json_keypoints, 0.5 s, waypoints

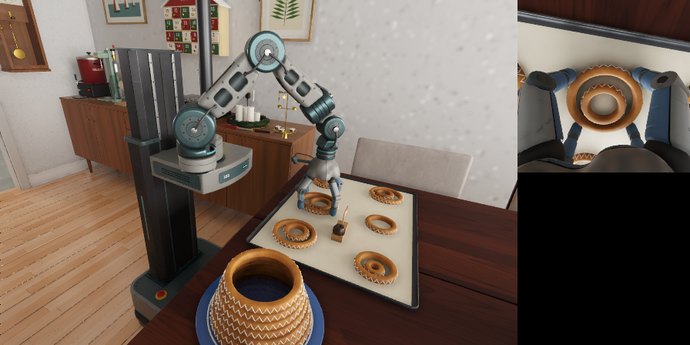R 465 125 24, 0 0 -100, 55 84 0, 129, tips 0 -72 157, 75 0 157, 0 75 157, -74 0 158. Base. Camera 684 -660 478, -46 78 -41, 85 52 4
{"arm": {"points": [464.5, 124.7, 144.1, 424.0, 62.4, 24.0, 505.2, 187.1, 24.2], "thumb": [0.0, -72.3, 157.2], "index": [74.8, 0.0, 157.5], "middle": [0.0, 75.5, 157.4], "ring": [-73.9, 0.0, 157.7]}, "base": [0.0, 0.0, 0.000]}

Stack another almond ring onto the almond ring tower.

{"arm": {"points": [468.1, 89.1, 193.9, 431.8, 33.1, 73.9, 504.8, 145.2, 74.0], "thumb": [0.0, -67.2, 157.5], "index": [66.7, 0.0, 158.4], "middle": [0.0, 66.6, 158.1], "ring": [-66.3, 0.0, 158.6]}, "base": [0.1, 0.0, 0.000]}
